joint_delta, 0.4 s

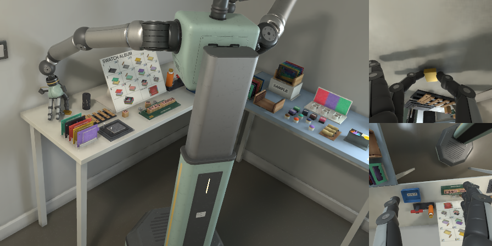R joints 137 45 -126 131 -69 23 51, 408 -220 366, 0 0 -100, -50 86 0, 126, tips 0 -75 145, 23 74 147, 0 74 147, -23 74 147. L joints 69 46 -129 33 -54 50 -124, 457 553 19, -17 -30 -94, 84 -54 2, 24, tips 0 21 146, 23 -100 131, 0 -20 147, -23 -100 131. Torso joints 857. Base. Camera -1231 642 1074, 77 -35 -54, -32 -94 15

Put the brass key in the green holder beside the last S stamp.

R501500500500500501500500i500500500 L517517511531485479495482t500480490i500509506m500531484r500509507 B500500500
